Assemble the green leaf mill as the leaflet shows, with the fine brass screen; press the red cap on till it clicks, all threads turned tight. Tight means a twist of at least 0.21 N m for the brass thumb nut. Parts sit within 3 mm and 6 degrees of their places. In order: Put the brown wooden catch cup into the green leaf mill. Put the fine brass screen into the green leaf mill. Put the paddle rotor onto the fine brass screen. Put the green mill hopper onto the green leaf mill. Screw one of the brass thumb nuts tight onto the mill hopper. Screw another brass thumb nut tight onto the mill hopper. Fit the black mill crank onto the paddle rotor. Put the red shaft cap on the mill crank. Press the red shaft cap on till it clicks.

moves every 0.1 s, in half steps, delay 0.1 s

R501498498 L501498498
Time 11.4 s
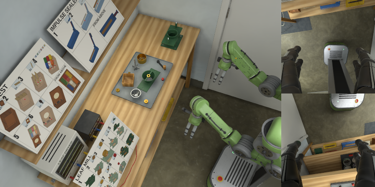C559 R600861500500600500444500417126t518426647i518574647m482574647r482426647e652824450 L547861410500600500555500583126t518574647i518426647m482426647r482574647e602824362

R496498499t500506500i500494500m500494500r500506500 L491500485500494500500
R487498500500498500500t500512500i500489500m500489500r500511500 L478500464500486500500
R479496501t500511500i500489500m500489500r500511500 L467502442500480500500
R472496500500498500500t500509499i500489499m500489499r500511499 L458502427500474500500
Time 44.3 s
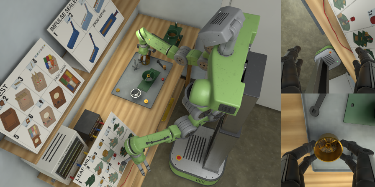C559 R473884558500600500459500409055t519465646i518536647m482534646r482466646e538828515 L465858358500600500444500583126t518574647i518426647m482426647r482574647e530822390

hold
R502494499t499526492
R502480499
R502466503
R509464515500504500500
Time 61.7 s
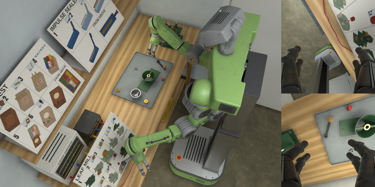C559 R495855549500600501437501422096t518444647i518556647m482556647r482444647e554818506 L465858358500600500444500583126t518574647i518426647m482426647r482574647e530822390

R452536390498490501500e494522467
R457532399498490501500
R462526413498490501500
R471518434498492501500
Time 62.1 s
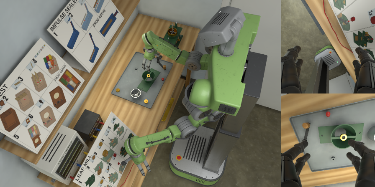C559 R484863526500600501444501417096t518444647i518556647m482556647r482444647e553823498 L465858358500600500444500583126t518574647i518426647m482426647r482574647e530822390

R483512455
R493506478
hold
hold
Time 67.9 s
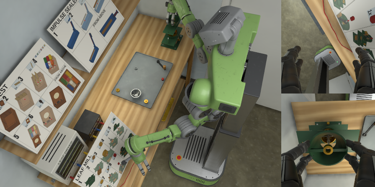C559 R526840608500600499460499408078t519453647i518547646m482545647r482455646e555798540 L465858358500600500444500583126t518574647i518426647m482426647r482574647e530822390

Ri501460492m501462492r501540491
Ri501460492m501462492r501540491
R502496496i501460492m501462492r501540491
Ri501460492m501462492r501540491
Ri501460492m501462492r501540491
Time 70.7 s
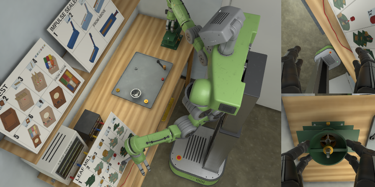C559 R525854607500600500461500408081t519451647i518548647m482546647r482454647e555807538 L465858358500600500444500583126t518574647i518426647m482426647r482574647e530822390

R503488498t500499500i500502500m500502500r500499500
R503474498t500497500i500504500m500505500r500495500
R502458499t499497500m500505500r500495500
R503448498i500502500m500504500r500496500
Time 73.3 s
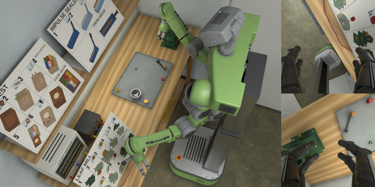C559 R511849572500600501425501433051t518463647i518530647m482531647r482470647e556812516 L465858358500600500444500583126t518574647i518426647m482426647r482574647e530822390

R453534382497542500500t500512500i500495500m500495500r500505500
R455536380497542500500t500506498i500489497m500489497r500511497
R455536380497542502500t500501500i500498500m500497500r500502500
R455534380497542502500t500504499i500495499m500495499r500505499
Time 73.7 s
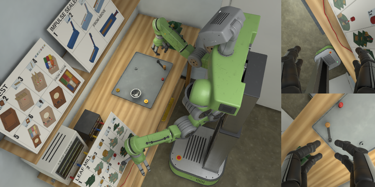C559 R501856546500600501409501459029t518475646i518521645m482521646r482479646e558821504 L465858358500600500444500583126t518574647i518426647m482426647r482574647e530822390

R457534379497542500500t500511497i500489496m500488496r500512496e504522466
R457532379497542500500t500500501i500501500m500501500r500499500e501514469
R457532379498542501500t500497502i500506502m500505502r500494502e499510473
R457532379498542501500m500509503r500490503e495508474
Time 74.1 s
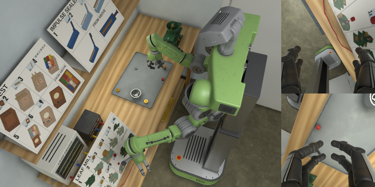C559 R491863521501600501401501490021t518480645i518516644m482516644r482484644e559826496 L465858358500600500444500583126t518574647i518426647m482426647r482574647e530822390

R459532380498542501500e487512477
R461532378497542502500m500502500
R462530380498542504500
R467528389500540503500
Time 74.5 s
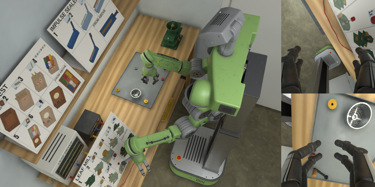C559 R482870495501600501402500521032t518476647i518524647m482523647r482477647e556829491 L465858358500600500444500583126t518574647i518426647m482426647r482574647e530822390

R472526403498534501500
R481518426497524502500
R489510450497516502500
R496504475498510501500e495500494
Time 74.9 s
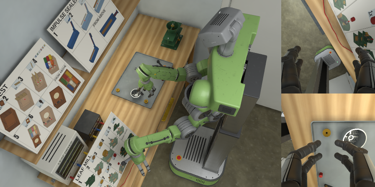C559 R476875476500600501409500542032t518476647i518524647m482523647r482476647e550835486 L465858357500600500444500583126t518574647i518426647m482426647r482574647e530822390

R499500493
hold
hold
hold
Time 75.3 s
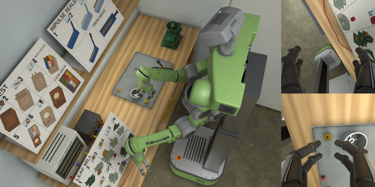C559 R476876474500600501411500545032t518476647i518524647m482523647r482476647e549835485 L465858357500600500444500583126t518574647i518426647m482426647r482574647e530822390

hold
R502500503
R504500505
hold
hold
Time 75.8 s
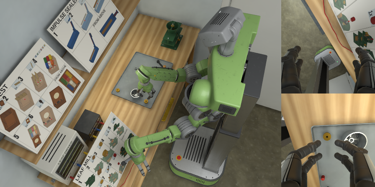C559 R476876475500600501410500545032t518476647i518524647m482523647r482476647e549835485 L465858357500600500444500583126t518574647i518426647m482426647r482574647e530822390

hold
R503512500
R504528499
R506540498
R507544499
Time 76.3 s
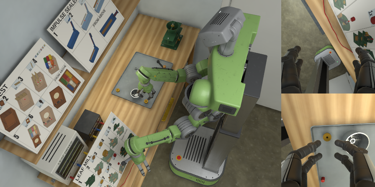C559 R476879475500600501410500545032t518476647i518524647m482523647r482476647e549836485 L465858357500600500444500583126t518574647i518426647m482426647r482574647e530822390

R506538501
R503532500
R503526500
R503520500
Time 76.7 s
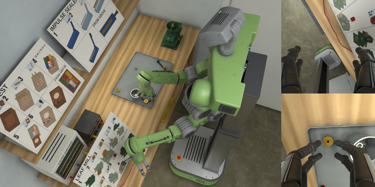C559 R476888474500600501410500545032t518476647i518524647m482523647r482476647e551840485 L465858357500600500444500583126t518574647i518426647m482426647r482574647e530822390

R501510502
hold
hold
Rt500504499i500497500m500497500r500503500
Rt500506500i500495500m500495500r500505500
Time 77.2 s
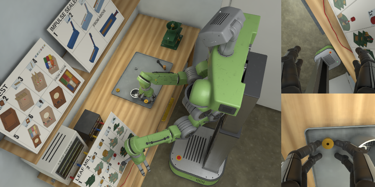C559 R476890474500600500410500545031t518476647i518523647m482523647r482476647e551842485 L465858357500600500444500583126t518574647i518426647m482426647r482574647e530822390

Ri500495500r500505500
Rt500505500i500495500m500495500r500505500
Rt500501500i500499500m500495500r500505500
Rm500495500r500505500
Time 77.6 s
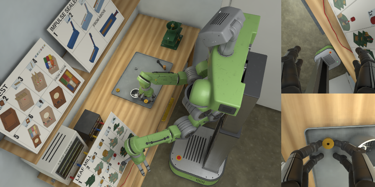C559 R476890474500600500410500545024t518481647i518520647m482519647r482481647e551842485 L465858357500600500444500583126t518574647i518426647m482426647r482574647e530822390

Rt500500499m500495500r500505500
Rm500495500r500505500
Rm500495500r500505500
Rm500495500r500505500
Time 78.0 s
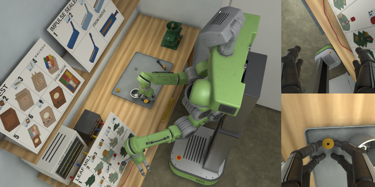C559 R476890474500600500410500545024t518480647i518521647m482513647r482487647e551842485 L465858357500600500444500583126t518574647i518426647m482426647r482574647e530822390

Rm500495500r500506500
Rm500495500r500506500
Ri500497499m500499499r500502499
Rt500506498i500491497m500493496r500506496
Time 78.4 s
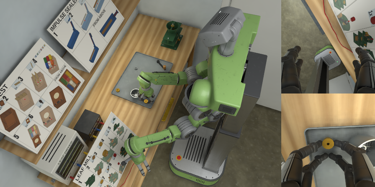C559 R476890474500600500410500545024t518480647i518521647m482508647r482493647e551842485 L465858357500600500444500583126t518574647i518426647m482426647r482574647e530822390

Rt500510496i500485494m500488493r500512493
Rt500512495i500483493m500485492r500515492
Ri500484494m500486493
Rt500511496
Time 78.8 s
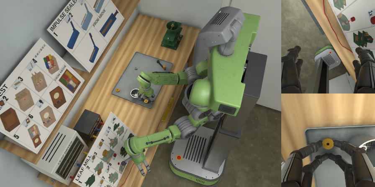C559 R476890474500600500410500545021t518482646i518519646m482506645r482495645e551842485 L465858357500600500444500583126t518574647i518426647m482426647r482574647e530822390

R503496500
R503480500
R504466505
R509466518
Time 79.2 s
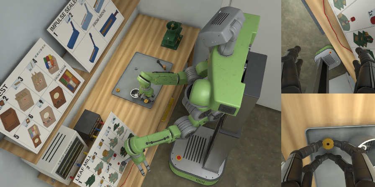C559 R476889474500600500410500544021t518482646i518519646m482506645r482495645e551841485 L465858357500600500444500583126t518574647i518426647m482426647r482574647e530822390

R517474538
R525474564
R534472590500498500500
R541470605
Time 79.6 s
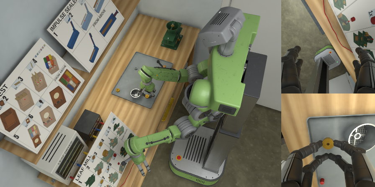C559 R479882482500600500410500545021t518482646i518519646m482506645r482495645e554839487 L465858357500600501444500583126t518574647i518426647m482426647r482574647e530822390

R545468612
R544464615
R545464617
R545464617502498499500
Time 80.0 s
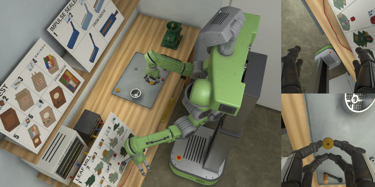C559 R488876505499600500410499544021t518482646i518519646m482506645r482495645e561836492 L465858358500600501444500583126t518574647i518426647m482426647r482574647e530822390

R544462615
R544460615
R546458614
R544458615
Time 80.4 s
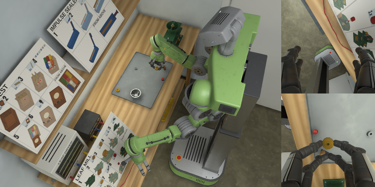C559 R497867530499600499410499543021t518482646i518519646m482506645r482495645e562830496 L465858358500600501444500583126t518574647i518426647m482426647r482574647e530822390

R544456615502498499500
R546456614
R545454612
R543452614
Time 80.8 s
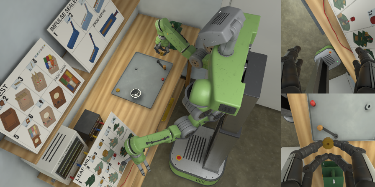C559 R507859554499600499409500542021t518482646i518519646m482506645r482495645e560822505 L465858358500600500444500583126t518574647i518426647m482426647r482574647e530822390

R543450614
R545450612
R545448612503498500500
R545450612
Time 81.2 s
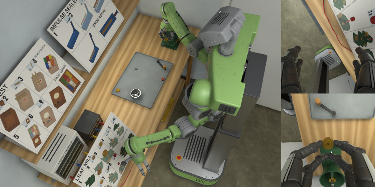C559 R516849579500600499409500542021t518482646i518519646m482506645r482495645e557812519 L465858358500600500444500583126t518574647i518426647m482426647r482574647e530822390

R546454614
R545470617e498448582 Le500502500
R545490617503498500500
R543520611
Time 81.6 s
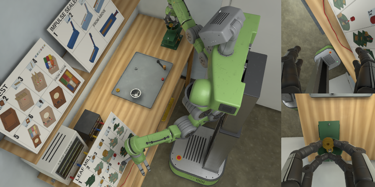C559 R525840603500600499409500541021t518482646i518519646m482506645r482495645e556801537 L465858358500600500444500583126t518574647i518426647m482426647r482574647e530822390

R540546600
R532562584
R525568564
R515558539
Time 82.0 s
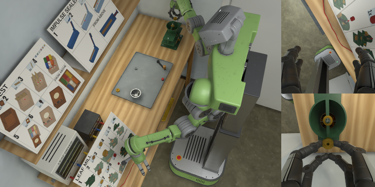C559 R534849625500600498408501540021t518482646i518519646m482506645r482495645e557800553 L465858358500600500444500583126t518574647i518426647m482426647r482574647e530822390

R508540519
R503518508
R502504499
hold
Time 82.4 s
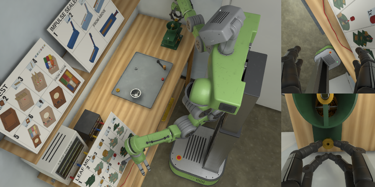C559 R536859631500600499408500540021t518482646i518519646m482506645r482495645e557803557 L465858358500600500444500583126t518574647i518426647m482426647r482574647e530822390

hold
hold
hold
hold
R501498494
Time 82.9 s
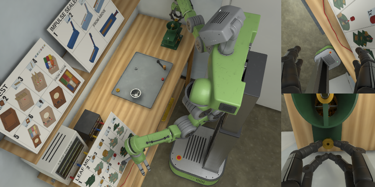C559 R536859631500600500408500540021t518482646i518519646m482506645r482495645e558803557 L465858358500600500444500583126t518574647i518426647m482426647r482574647e530822390

hold
hold
R500496497
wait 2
R505498496502500499500
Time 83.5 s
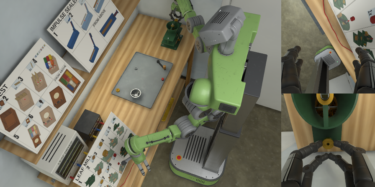C559 R536859631499600500408499540021t518482646i518519646m482506645r482495645e558804557 L465858358500600500444500583126t518574647i518426647m482426647r482574647e530822390

hold
R502502496
R500506497
R502508496
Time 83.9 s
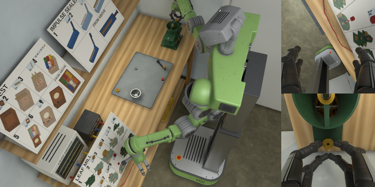C559 R536859630500600501408500540021t518482646i518519646m482506645r482495645e558804556 L465858358500600500444500583126t518574647i518426647m482426647r482574647e530822390

R503508498
R502510499
R500508497
hold
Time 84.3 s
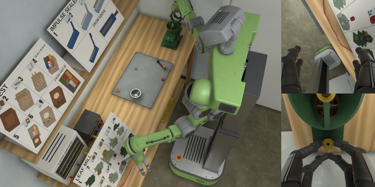C559 R536862630500600500409500540021t518482646i518519646m482506645r482495645e558805556 L465858358500600500444500583126t518574647i518426647m482426647r482574647e530822390

hold
Rt500506498i500492498m500493497r500507497
Rt500499500i500499500m500499500r500501500
R503498498498500501500i500501500m500501500r500499500
Rt500498500i500501500m500502500r500498500
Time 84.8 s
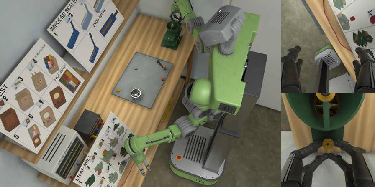C559 R536862630500600501408500540023t518481646i518520646m482507646r482494646e558806556 L465858358500600500444500583126t518574647i518426647m482426647r482574647e530822390

Rt500498500i500502500
R499498493t500497500i500502500m500503500r500497500
R492496476t500496500i500505499m500510500r500490500
R490496462i500505500m500513501r500486501
